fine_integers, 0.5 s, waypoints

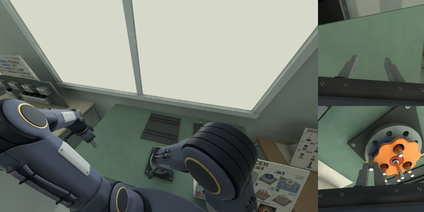R 306 35 88, 25 -14 -96, 50 87 0, 11. L 278 500 181, 0 0 -100, 26 97 0, 60. Base. Camera 54 24 761, 73 19 -65, 25 -97 0
30585,3463,8819,7406,27547,-1047,1081,27775,50032,18137,-4088,-31141,-27,5951,0,0,0

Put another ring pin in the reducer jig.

30573,3434,7800,7241,27543,-1062,0,27832,50010,18170,-4172,-31134,-18,5951,32,31,1
